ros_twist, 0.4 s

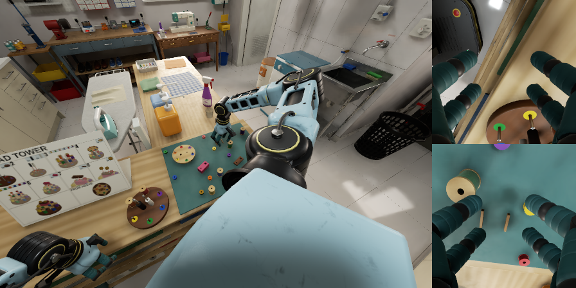R 326 -535 82, 0 1 -100, 40 92 1, 38, tips 19 -27 131, 19 27 131, -19 27 131, -19 -27 131. L 424 107 77, -1 0 -100, 99 -14 -1, 48, tips 19 32 131, 19 -32 131, -19 -32 131, -19 32 131. Base. Head -60 50. Camera 92 -68 682, 32 -55 -77, -86 -51 0

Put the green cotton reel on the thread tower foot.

right_twist: {linear: {x: -0.024, y: -0.055, z: -0.005}, angular: {x: -0.02, y: 0.00, z: -0.06}}
right_gripper: {position: 0.038}
right_thumb: {thumb_x: 0.000, thumb_y: 0.000, thumb_z: 0.000}
right_index: {index_x: 0.000, index_y: 0.000, index_z: 0.000}
right_middle: {middle_x: 0.000, middle_y: 0.000, middle_z: 0.000}
right_ring: {ring_x: 0.000, ring_y: 0.000, ring_z: 0.000}
left_twist: {linear: {x: 0.000, y: 0.000, z: 0.000}, angular: {x: 0.00, y: 0.00, z: 0.00}}
left_gripper: {position: 0.048}
left_thumb: {thumb_x: 0.000, thumb_y: 0.000, thumb_z: 0.000}
left_index: {index_x: 0.000, index_y: 0.000, index_z: 0.000}
left_middle: {middle_x: 0.000, middle_y: 0.000, middle_z: 0.000}
left_ring: {ring_x: 0.000, ring_y: 0.000, ring_z: 0.000}
cmd_vel: {linear: {x: 0.000, y: 0.000}, angular: {z: 0.000}}
head: {pan: 0.00, tilt: 0.00}
